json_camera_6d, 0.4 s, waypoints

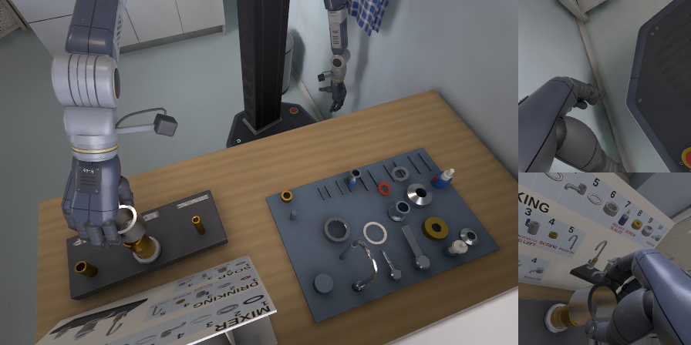R -235 82 510, -8 50 86, -8 86 -50, 46, tips 16 16 125, 21 77 125, 4 76 126, -12 69 122, -27 71 109. L 329 -354 1440, -27 9 96, -50 -86 -6, 96, tips 15 12 123, 21 -106 124, 4 -106 125, -13 -107 122, -28 -104 102. Base. Camera 1505, 0 -50 -86
{"right": {"position": [-0.235, 0.082, 0.510], "rotation": [0.993, 0.111, 0.031, -0.081, 0.860, -0.504], "gripper": 0.046, "thumb": [0.016, 0.016, 0.125], "index": [0.021, 0.077, 0.125], "middle": [0.004, 0.076, 0.126], "ring": [-0.012, 0.069, 0.122], "little": [-0.027, 0.071, 0.109]}, "left": {"position": [0.329, -0.354, 1.440], "rotation": [-0.823, 0.494, -0.280, -0.499, -0.865, -0.059], "gripper": 0.096, "thumb": [0.015, 0.012, 0.123], "index": [0.021, -0.106, 0.124], "middle": [0.004, -0.106, 0.125], "ring": [-0.013, -0.107, 0.122], "little": [-0.028, -0.104, 0.102]}, "base": [0.000, 0.000, 0.000]}

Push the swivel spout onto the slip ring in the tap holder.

{"right": {"position": [-0.247, 0.094, 0.531], "rotation": [0.993, 0.101, 0.063, -0.056, 0.867, -0.496], "gripper": 0.031, "thumb": [0.018, 0.051, 0.115], "index": [0.020, 0.056, 0.120], "middle": [0.005, 0.064, 0.122], "ring": [-0.012, 0.069, 0.122], "little": [-0.027, 0.071, 0.109]}, "left": {"position": [0.329, -0.354, 1.440], "rotation": [-0.823, 0.493, -0.281, -0.498, -0.865, -0.059], "gripper": 0.096, "thumb": [0.015, 0.012, 0.123], "index": [0.021, -0.106, 0.124], "middle": [0.004, -0.106, 0.125], "ring": [-0.013, -0.107, 0.122], "little": [-0.028, -0.104, 0.102]}, "base": [0.000, 0.000, 0.000]}
